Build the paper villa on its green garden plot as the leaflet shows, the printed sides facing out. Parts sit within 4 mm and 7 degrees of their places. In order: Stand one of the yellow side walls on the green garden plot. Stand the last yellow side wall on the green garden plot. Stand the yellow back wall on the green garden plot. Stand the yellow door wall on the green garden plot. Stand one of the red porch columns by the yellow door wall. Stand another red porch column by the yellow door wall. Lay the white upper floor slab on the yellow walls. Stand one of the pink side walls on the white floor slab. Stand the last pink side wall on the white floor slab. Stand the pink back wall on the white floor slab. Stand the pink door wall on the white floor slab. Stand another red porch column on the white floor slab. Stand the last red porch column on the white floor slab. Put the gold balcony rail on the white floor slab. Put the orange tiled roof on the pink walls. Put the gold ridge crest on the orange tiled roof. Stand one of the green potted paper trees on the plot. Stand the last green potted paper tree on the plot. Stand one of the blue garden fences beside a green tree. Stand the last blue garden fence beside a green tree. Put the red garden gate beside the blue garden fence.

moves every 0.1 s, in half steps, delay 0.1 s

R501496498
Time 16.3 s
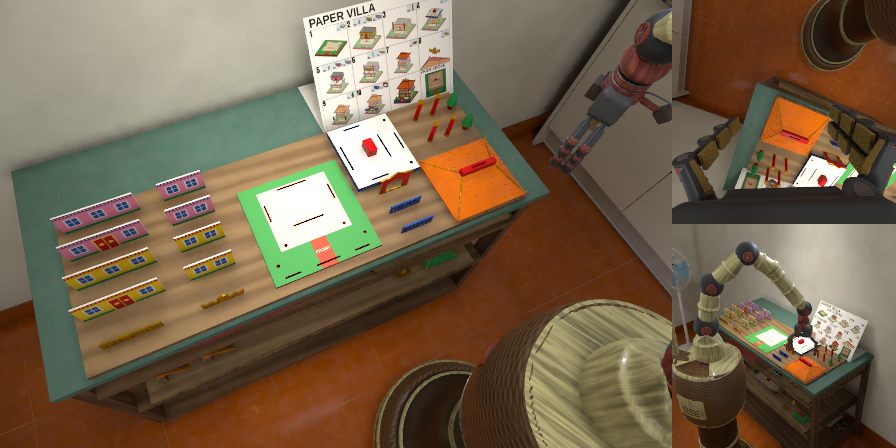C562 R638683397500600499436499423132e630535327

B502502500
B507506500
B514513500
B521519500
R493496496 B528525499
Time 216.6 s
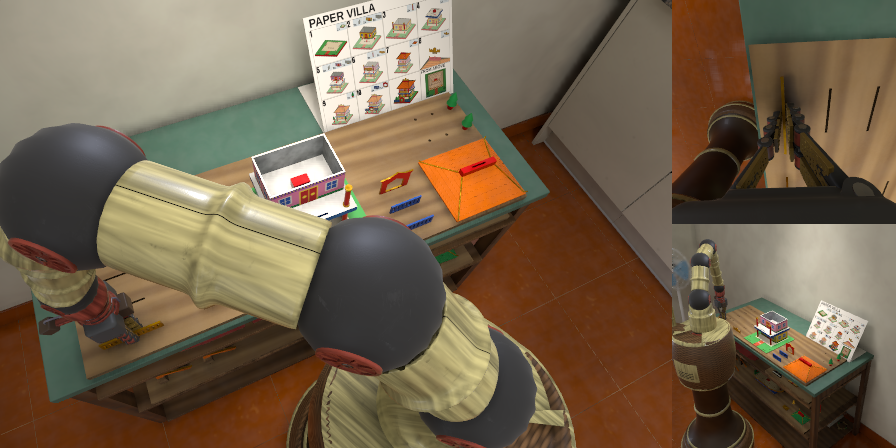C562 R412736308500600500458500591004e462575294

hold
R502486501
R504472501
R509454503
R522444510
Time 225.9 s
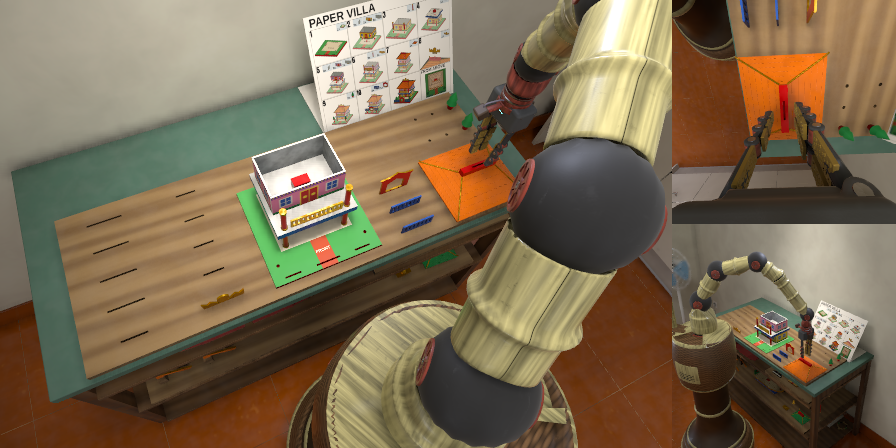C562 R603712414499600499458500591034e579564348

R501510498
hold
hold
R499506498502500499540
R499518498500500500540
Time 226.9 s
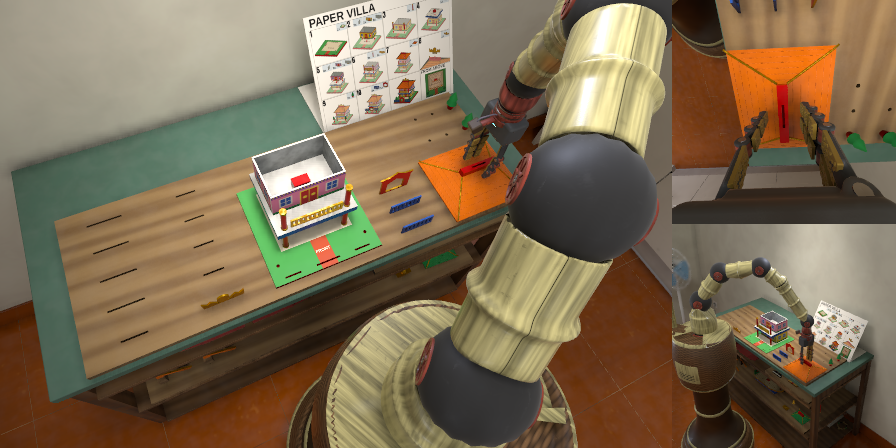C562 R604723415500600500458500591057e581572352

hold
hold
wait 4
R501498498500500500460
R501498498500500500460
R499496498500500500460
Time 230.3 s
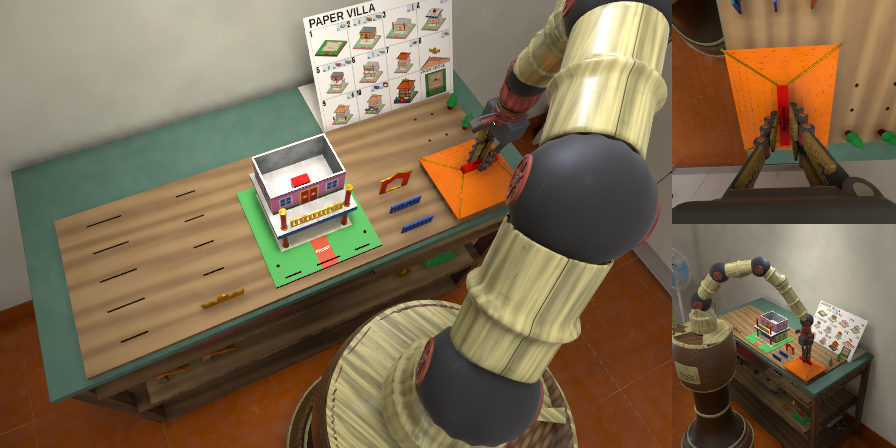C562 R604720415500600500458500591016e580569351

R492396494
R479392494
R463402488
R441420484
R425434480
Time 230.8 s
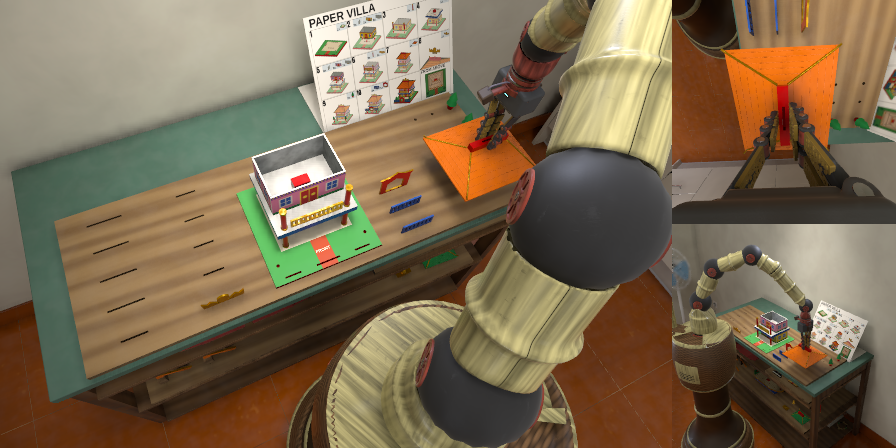C562 R601699414500600501458499591016e575554341

R407450475
R396462472
R387474469
R385478469
R383478470
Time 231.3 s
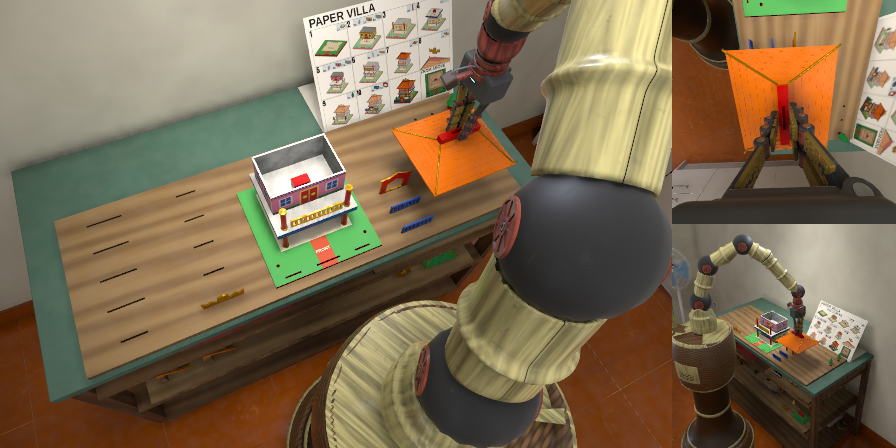C562 R577685408501600500458500591015e561543332

R383478470
R384478467
R384478467
R384478467
R382478468
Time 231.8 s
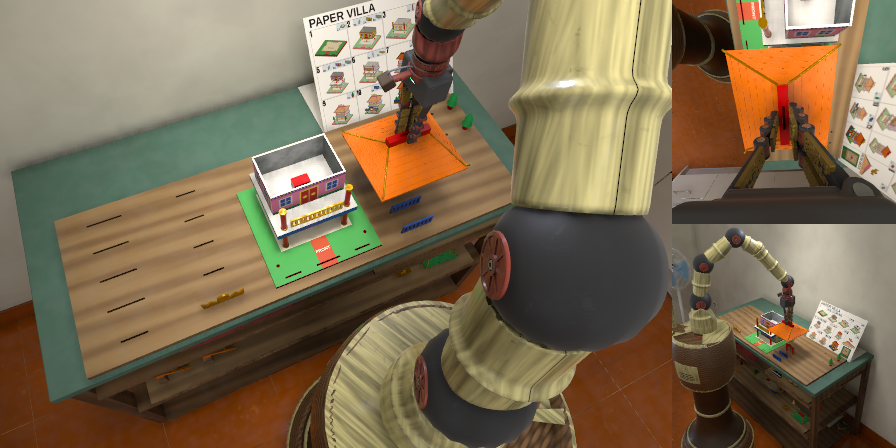C562 R548680401501600500458500591015e548538325

R383478470
R383478470
R385480469
R385480469
R389488470
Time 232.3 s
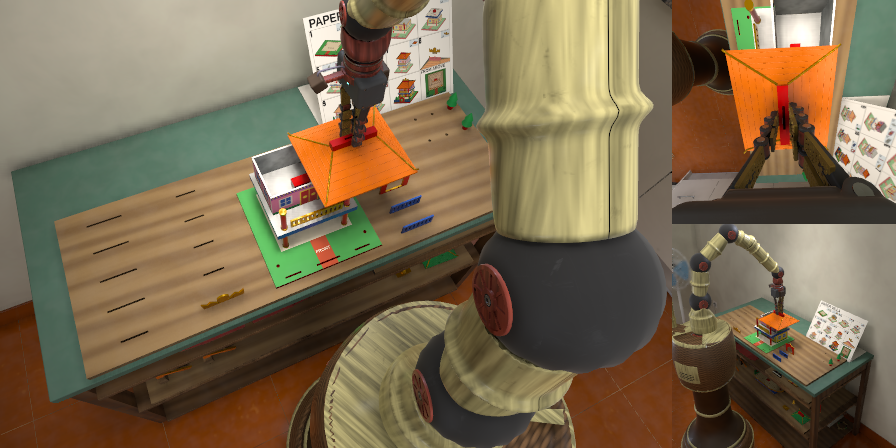C562 R519676394502600500458500591015e536534319

R398496474
R425518478
R452534487
R479538492
R495526497
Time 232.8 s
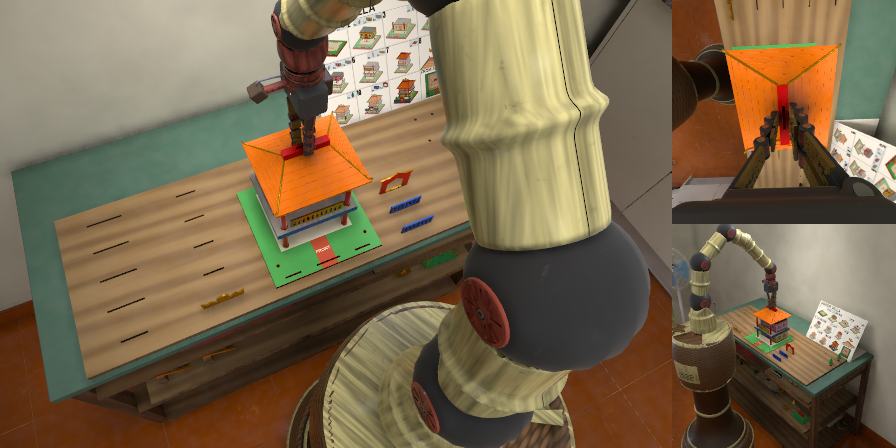C562 R497678388502600500458501591015e527536318

R501512498
hold
hold
R499498498
hold
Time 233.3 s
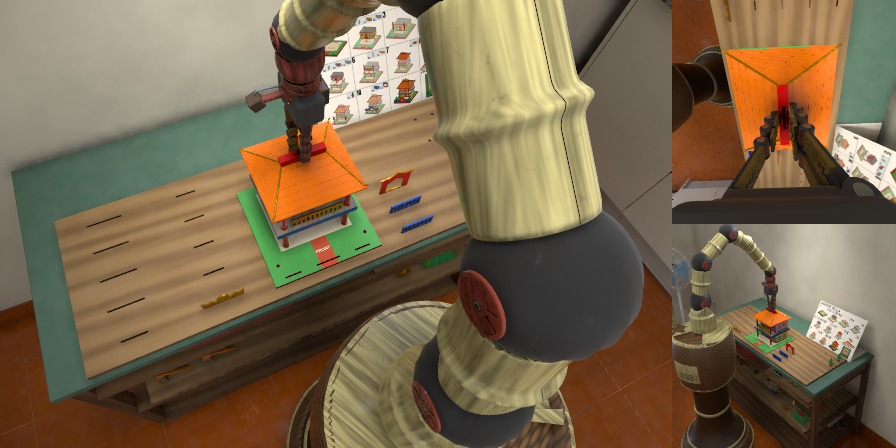C562 R496682388501600500458500591015e526538320

hold
R501500498
R501502498
R501504498
R499504498
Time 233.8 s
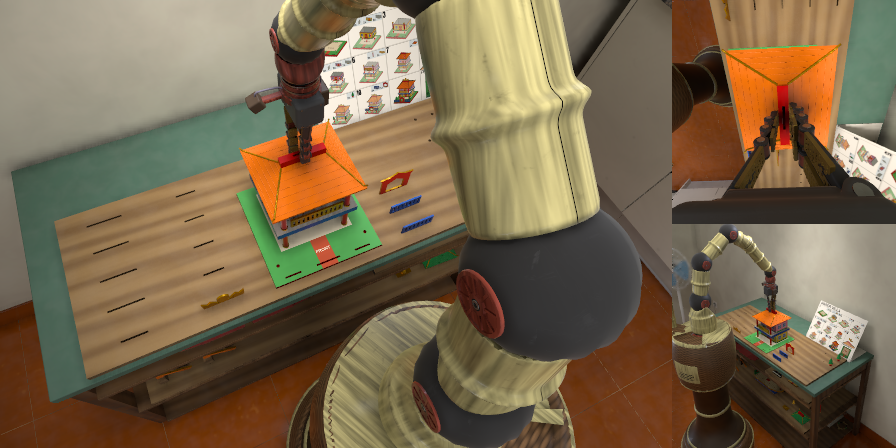C562 R496683388501600500458500591015e526538321

R501506498
hold
hold
hold
R499498498500500500520
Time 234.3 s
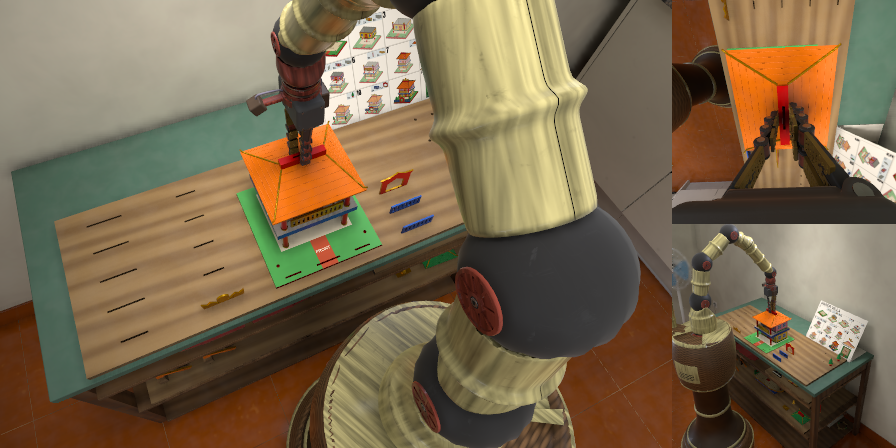C562 R496684388500600500458500591015e526539321

hold
hold
hold
hold
hold
hold
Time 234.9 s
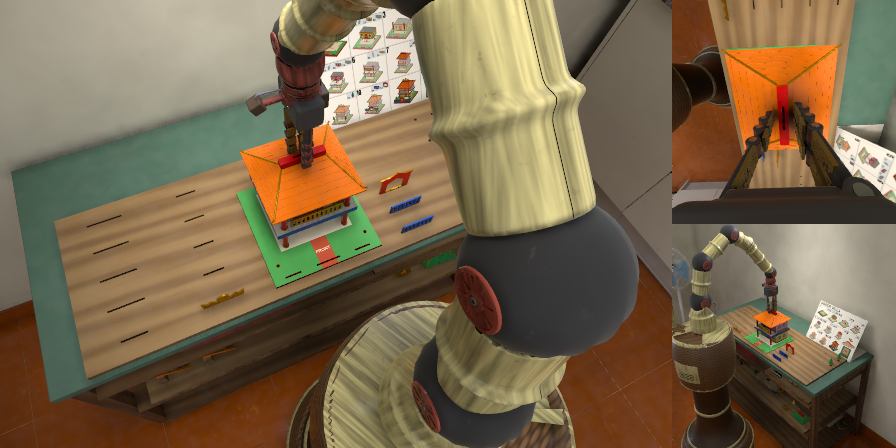C562 R496685388500600500458500591035e525539322

hold
R501484496500500500493
R503472495
R504464486
R506466469
R501474446
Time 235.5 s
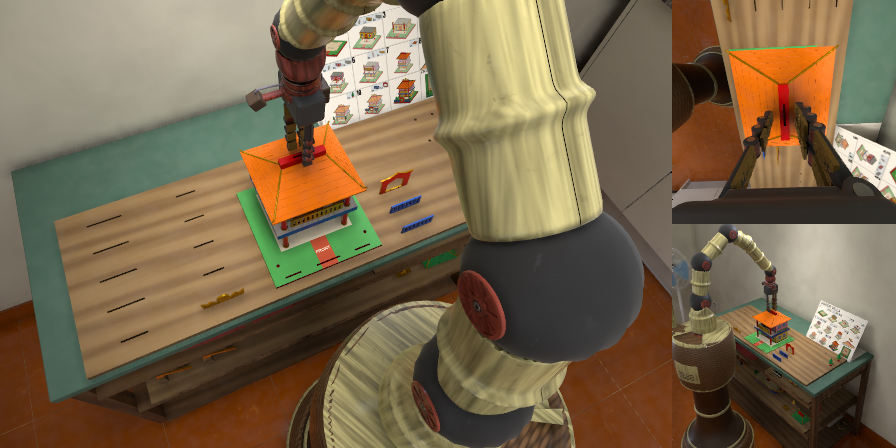C562 R496681388500600500458500591036e527537319

R491482428
R471498415
R453512412
R439530412
R433538413
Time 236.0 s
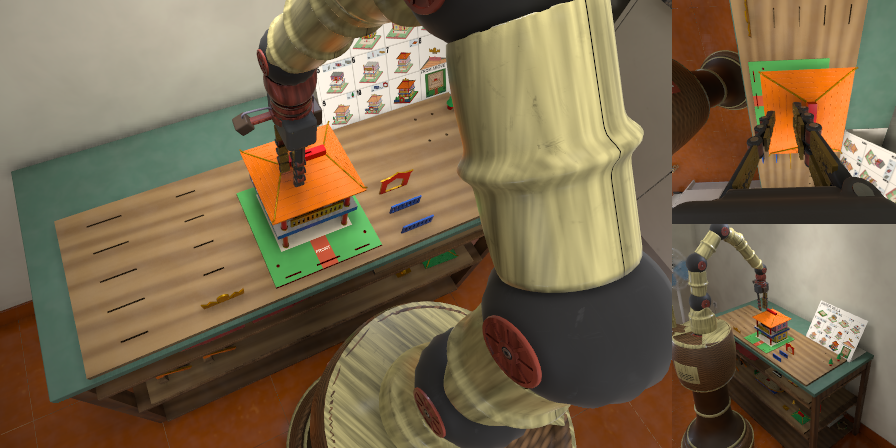C562 R492678370500600500458500591029e527532308

R430542417
R430542417
R430544417
R428544419
R431550422
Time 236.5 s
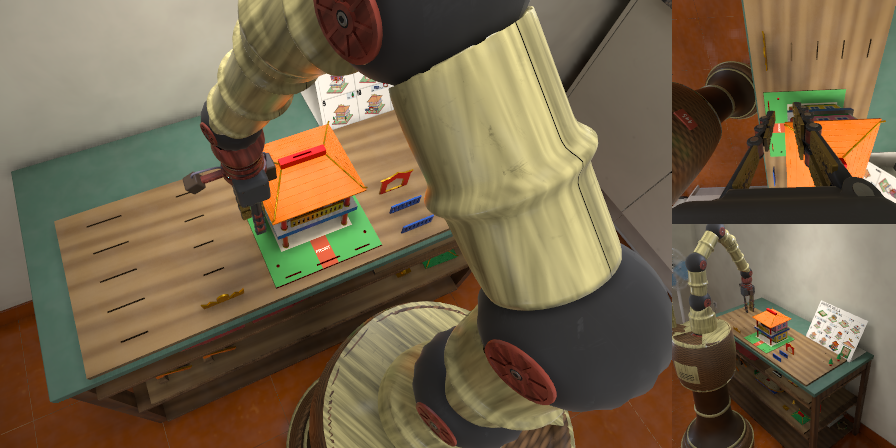C562 R474689350502600500458500591029e516535304

R435556427
R443566435e429540506
R453576445e427548513
R465586460e429558521
R478596473e431568527
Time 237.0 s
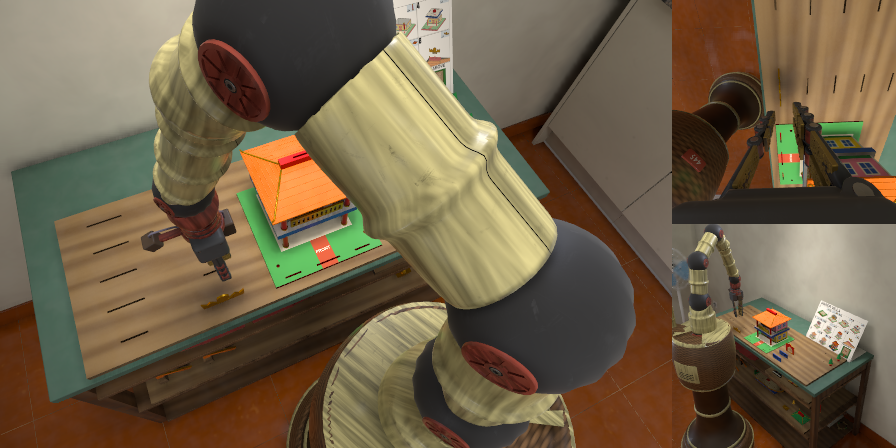C562 R460703333502600500457500591029e500544303

R490598486
R498596494
R502582499
R502566501
R502546501
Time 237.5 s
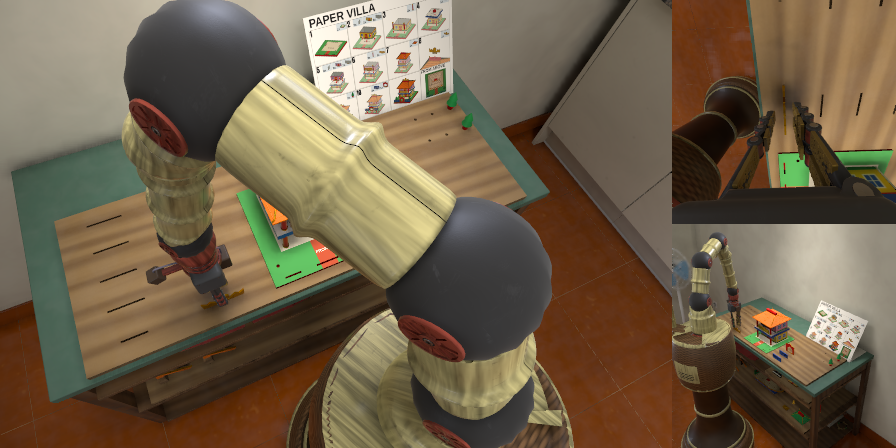C562 R455728328502600500458501591029e485560309

R504530501
R502512501
R502504499501500502500
R502498499
hold
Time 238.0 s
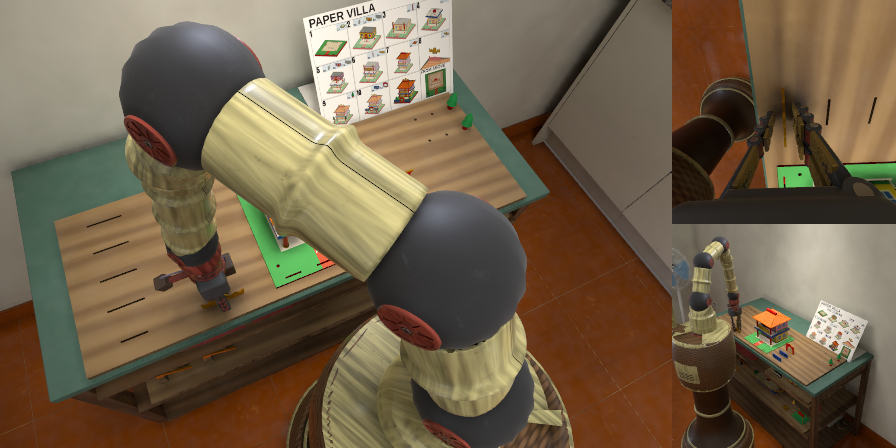C562 R455736329501600500458500591029e482566312

R502496501
hold
hold
R503496503
hold
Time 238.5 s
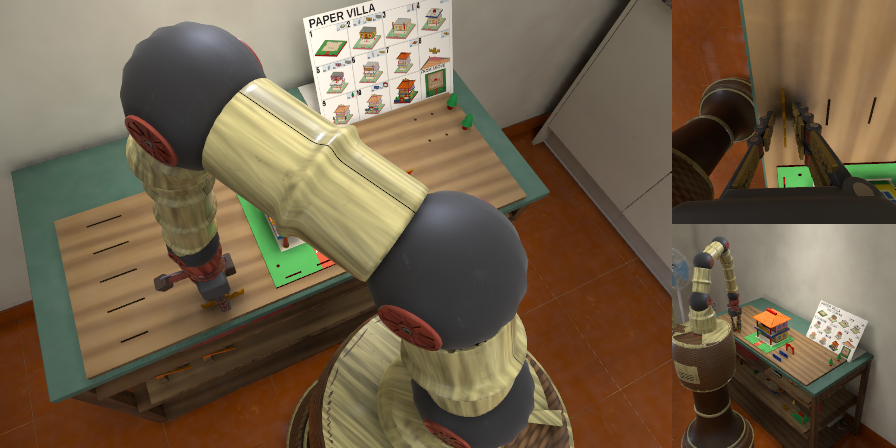C562 R455736329500600500458500591029e482566312

hold
hold
R504498499500500500471
hold
R504498499
hold
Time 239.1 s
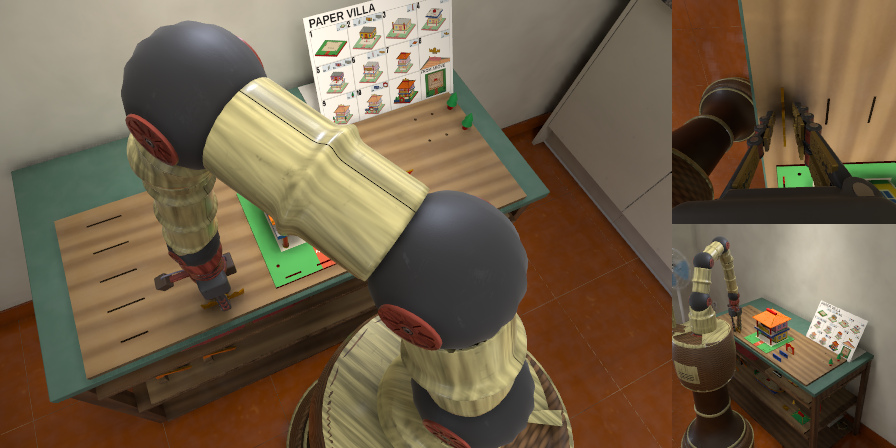C562 R456736329501600500458500591029e482566312

hold
hold
hold
hold
hold
